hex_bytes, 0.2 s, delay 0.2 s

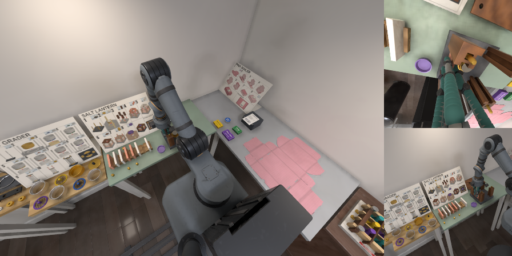R -183 769 501, 0 100 1, -1 -1 100, 20. Base. Camera 840, 0 81 59, 100 0 0

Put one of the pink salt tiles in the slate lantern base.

8008008007F9814802C43800800800
